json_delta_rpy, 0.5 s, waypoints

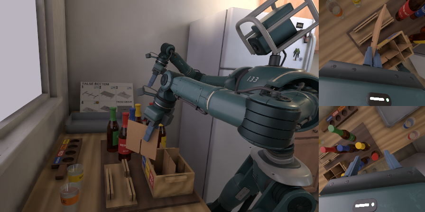R 535 -283 1147, 39 1 -92, 0 -100 -2, 69. L 480 196 1031, 34 -16 -93, -45 -89 -1, 2. Base. Camera 411 832 1291, 6 -97 -23, -100 -8 6

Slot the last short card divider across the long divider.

{"right": {"position": {"x": 0.0, "y": -0.1, "z": 0.0}}, "left": {"position": {"x": -80.7, "y": -61.5, "z": -9.1}, "rotation": {"roll": -1.6, "pitch": -1.4, "yaw": 35.1}, "grip": 0.00}}
